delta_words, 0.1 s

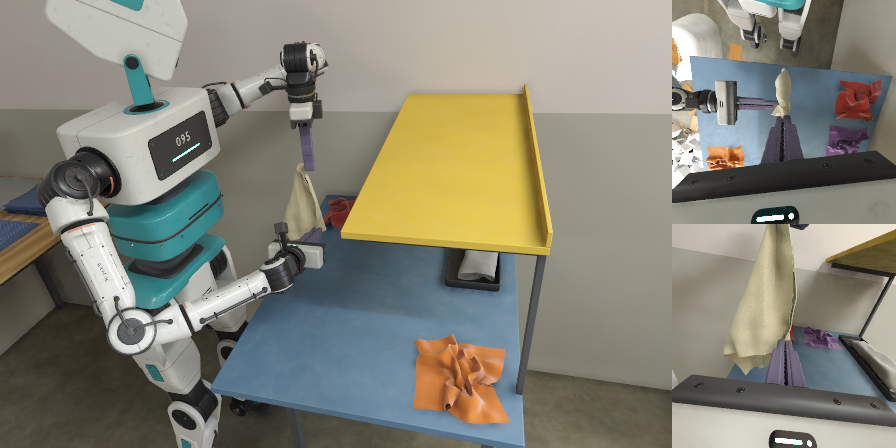R -110 671 1063, 27 21 94, 96 0 -28, 2. L -109 491 1096, -1 100 0, 4 0 100, 3. Base. Camera 841, -4 52 85, 100 9 0

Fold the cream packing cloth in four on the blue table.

R left 5 near 14 tipnear 5 tipleft 1 close 2 L down 4 away 2 ccw 7 tipleft 1 close 3 B500500500
